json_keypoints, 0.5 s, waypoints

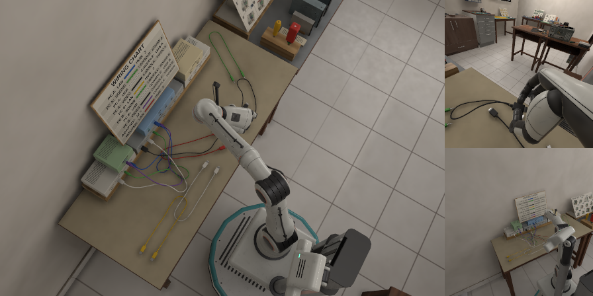R 468 -373 124, 13 -42 -90, -96 -30 0, 5, tips 25 47 154, 26 83 156, 9 64 89, -14 61 79, -32 59 72. Base. Camera 204 416 1973, 13 -31 -94, -85 -52 6
{"arm": {"points": [451.9, -322.5, 231.9, 479.5, -368.9, 124.0, 455.6, -376.3, 124.0], "thumb": [24.9, 47.2, 153.9], "index": [26.1, 82.9, 156.3], "middle": [9.2, 64.2, 88.6], "ring": [-14.2, 61.1, 79.4], "little": [-31.5, 59.1, 72.0]}, "base": [0.0, 0.0, 0.000]}

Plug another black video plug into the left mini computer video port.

{"arm": {"points": [449.6, -440.8, 256.2, 469.4, -491.7, 148.9, 449.8, -495.4, 148.9], "thumb": [25.8, 60.8, 147.9], "index": [28.1, 69.4, 149.3], "middle": [9.2, 64.2, 88.5], "ring": [-14.4, 61.1, 79.3], "little": [-30.8, 59.1, 72.4]}, "base": [0.0, 0.1, 0.000]}
